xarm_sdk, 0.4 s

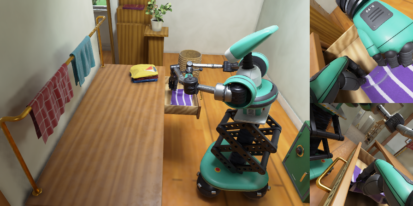R 499 -116 736, -15 29 -95, -43 84 32, 0, tips 14 39 124, 21 50 126, 4 52 126, -13 48 122, -28 49 109. L 611 -59 736, -15 30 -94, -43 84 33, 0, tips 16 -43 124, 24 -52 126, 3 -52 124, -12 -47 122, -27 -49 109. Base. Camera -54 1373 1737, 41 -69 -59, -85 -53 2
right.set_servo_cartesian([499.1, -116.2, 736.0, 161.3, 0.1, -152.7])
right.set_gripper_position(0)
right.move_thumb(13.6, 38.6, 124.4)
right.move_index(21.2, 50.4, 125.7)
right.move_middle(3.8, 51.6, 125.7)
right.move_ring(-13.1, 47.6, 122.0)
right.move_little(-27.9, 48.8, 109.3)
left.set_servo_cartesian([610.6, -59.2, 736.4, 160.6, -0.2, -153.0])
left.set_gripper_position(0)
left.move_thumb(16.0, -42.5, 124.3)
left.move_index(24.2, -51.7, 126.0)
left.move_middle(3.3, -52.1, 124.4)
left.move_ring(-12.4, -47.0, 121.7)
left.move_little(-27.3, -48.7, 109.5)
base.move(0.0, 0.0, 0.0)

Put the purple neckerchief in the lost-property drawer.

right.set_servo_cartesian([509.0, -134.9, 707.7, 160.7, 0.0, -152.7])
right.move_thumb(19.0, 68.7, 110.2)
right.move_index(19.1, 32.8, 117.4)
right.move_middle(4.7, 42.7, 121.2)
right.move_ring(-12.9, 47.7, 121.7)
right.move_little(-27.8, 48.7, 109.3)
left.set_servo_cartesian([620.7, -77.8, 709.5, 160.0, 0.3, -153.0])
left.move_thumb(18.6, -71.8, 109.5)
left.move_index(18.8, -33.7, 117.7)
left.move_middle(4.2, -45.4, 120.9)
left.move_ring(-12.4, -47.5, 121.7)
left.move_little(-27.2, -48.6, 109.5)
base.move(0.1, 0.0, 0.0)
